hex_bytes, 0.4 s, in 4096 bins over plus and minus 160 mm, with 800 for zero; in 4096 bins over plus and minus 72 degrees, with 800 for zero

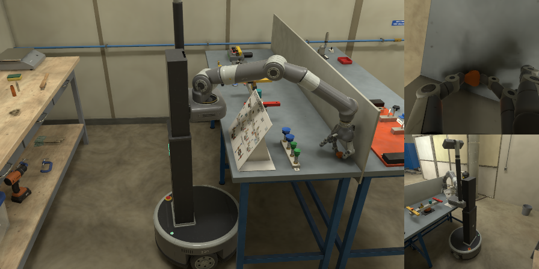R 714 1044 1538, 7 100 3, -43 0 90, 28, tips 0 -26 175, 30 111 168, 0 25 178, -30 111 167. Base. Camera 1078, -1 51 86, 100 1 0

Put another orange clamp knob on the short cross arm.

8ABACD65280F7FE8AEE96800800800800800800800800800800782848800800800
